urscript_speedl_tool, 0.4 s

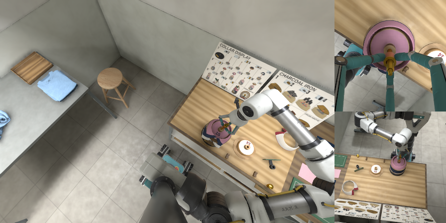R 328 778 213, 1 100 2, 87 0 -49, 17, tips 0 -17 199, 14 7 199, -12 6 199. Base. Camera 1037, 0 93 36, 100 0 0

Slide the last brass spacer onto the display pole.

speedl(in_tool([-0.001, -0.001, 0.076, 0.00, 0.00, 0.00]), a=5)
rq_move(251)
set_thumb([0.000, 0.000, 0.000])
set_index([0.000, 0.000, 0.000])
set_middle([0.000, 0.000, 0.000])
set_base([0.000, 0.000, 0.000])
